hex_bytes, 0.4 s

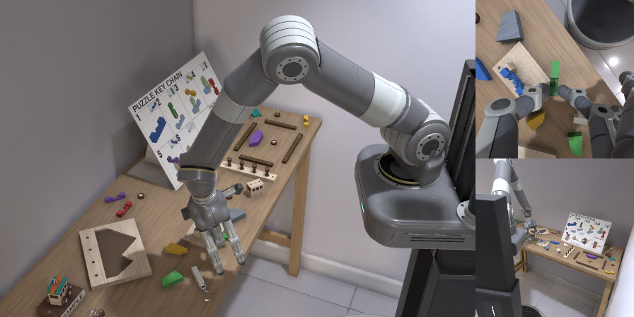R -64 1097 1118, 11 97 22, 42 16 -89, 10, tips 0 -19 176, 30 105 171, 0 14 178, -30 106 170. Base. Camera 1164, 0 60 80, 100 0 0

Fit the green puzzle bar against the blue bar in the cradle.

8386BF75E86855CA71FFF8008147F58007C28168007D37E88007B3825800800800
